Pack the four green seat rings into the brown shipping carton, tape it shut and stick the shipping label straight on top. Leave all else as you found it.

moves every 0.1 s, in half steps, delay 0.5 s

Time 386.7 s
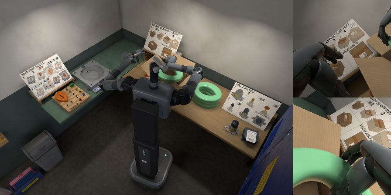C549 R546860671497599515485485598058t517510624i527585625m506585624r484581621e598795565 L482837679537585538441553439096t517513622i529394623m506393625r482393621e402828573

R500582500e470554501
R500582498e468554496
R500584498e462556494
R500582498e454554495
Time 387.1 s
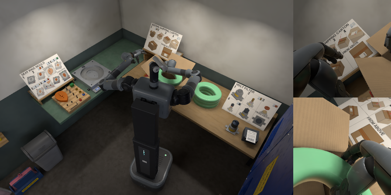C549 R546873671497599515485485598058t517510624i527585625m506585624r484581621e595803565 L482838679537585538441553439096t517513622i529394623m506393625r482393621e402828572

R500582498e444554494
R500578500e434550493
R500564500e436540493
R500544500t501523496i499487499m500492499r500498500e446526494
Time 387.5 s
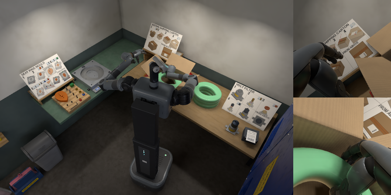C549 R546891672497599515485485598058t517510624i527585625m506585624r484581621e589814565 L482837679537585538441553439096t517513622i529394623m506393625r482393621e402828572

R500520500t500508500i500496500m500497500r500499500e468512496
R500504500t500499500i500501500m500501500r500501500e488500499
Ri500502500e496498500
R500498498502500500500t500499500i500502500m500502500r500503500
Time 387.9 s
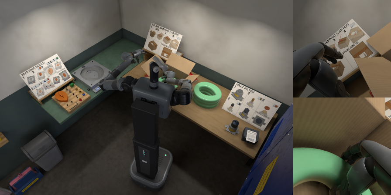C549 R546909671497599515485485598058t517510624i527585625m506585624r484581621e577826564 L482838679537585538441553439096t517513622i529394623m506393625r482393621e402828572

Rt500499500i500502500m500503500r500503500
R500500500t500494500i501506500m500506500r499508500
Rt500491500i501509500m500509500r499511500
Rt500493500i501506500m500506500
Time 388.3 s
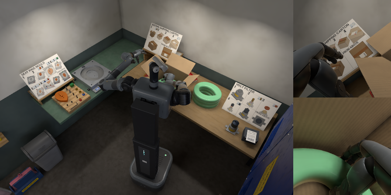C549 R546915671497599515485485598061t517508624i527585625m506585625r484581621e569830563 L482837679537585538441553439096t517513622i529394623m506393625r482393621e402828573

Ri500502500m500502500
hold
hold
R500460500
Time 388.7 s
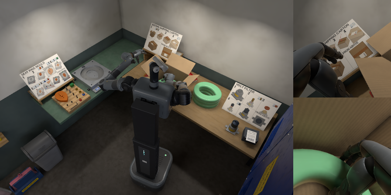C549 R546915671497599516485484598066t517506624i527588625m506589625r484585621e570830563 L482837679537585538441553439096t517513622i529394623m506393625r482393621e402828572

R500420500e589446512
R504396500
R502394496
R500392498
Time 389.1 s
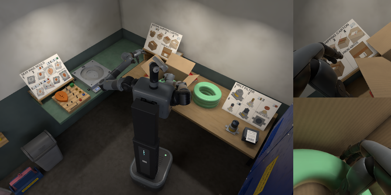C549 R546915671497599516485484598079t517499624i528594625m506594625r483594621e570830563 L482837679537585538441553439096t517513622i529394623m506393625r482393621e402828572

R498394498498500500500
R498394498e536422504
R500394498e528420505
R503394492e531424495
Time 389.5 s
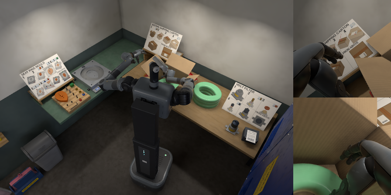C549 R546898672498599516485484598079t517499624i528594625m506594625r483594621e584822564 L482837679537585538441553439096t517513622i529394623m506393625r482393621e402828572

R504396484e531428491
R506396479
R507398477
R515408476
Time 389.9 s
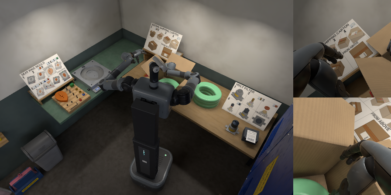C549 R546875671498599516485484598079t517499624i528594625m506594625r483594621e594807565 L482837679537585538441553439096t517513622i529394623m506393625r482393621e402828573

R527422475t500499500i500501500m500501500r500501500
R547438475500498500500e538454464
R565456473500496500500t500498500i500503500m500503500r500503500
R582474471498496500500i500502500
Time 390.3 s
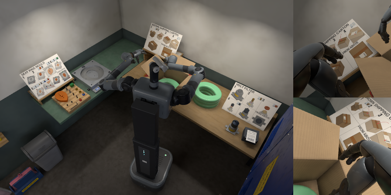C549 R547853668497599516485484598079t517499624i528594625m506594625r483594621e601791563 L482837679537585538441553439096t517513622i529394623m506393625r482393621e402828573

R592486472498496500500t500498500i500502500m500503500r500503500
R600492471498494500500t500498500i500501500
R600496471500494500500t500498500i500502500m500502500r500502500e538482446
R600498471500496500500t500498500i500502500m500502500r500502500
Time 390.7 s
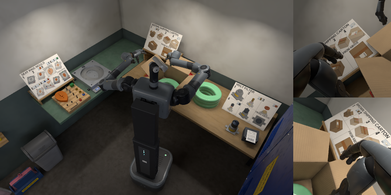C549 R552838663497599516485484597080t517498624i528595625m506595625r483595621e608781557 L482837679537585538441553439096t517513622i529394623m506393625r482393621e402828573

R600496471498496500500t500498500i500502500m500502500r500502500
R600498469498496500500t500498500i500502500m500503500r500502500
R600500469500496500500t501498500i500502500r500502500
R600504469500496500500r500502500
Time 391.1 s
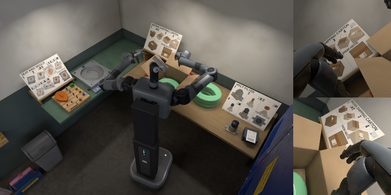C549 R575834656497599515480484597086t516495624i528598625m506598625r483598621e619777546 L482837679537585538441553439096t517513622i529394623m506393625r482393621e402828572

R598506469500496500500
R596512467e514504463
R599516465498498498500
R595520464498496498500
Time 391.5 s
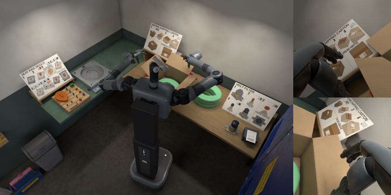C549 R593834650496599515478484596091t516493624i528600625m506600625r483600621e625775534 L482837679537585538441553439096t517513622i529394623m506393625r482393621e402828572

R588526466
R574540472500498500500
R561552477
R540570484e504528504
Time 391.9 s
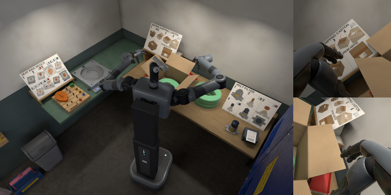C549 R618836642496599516475484595093t517492623i529602625m506602625r482602621e630776525 L482838679537585538441553439096t517513622i529394623m506393625r482393621e402828572

R521584492e501534510
R508596497e500542518
R502600500e498542522
R500568500500500500500
